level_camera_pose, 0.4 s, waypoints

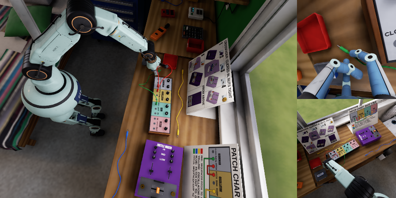R 112 847 622, 30 94 18, -80 35 -49, 26, tips 0 28 103, 15 8 146, -15 8 146. Base. Camera 1759, 6 90 42, 100 -6 0
R528712406530594518420535451026t500500500i500500500m500500500 B500500500

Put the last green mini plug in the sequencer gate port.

R530715406531594518421535451026t500500499
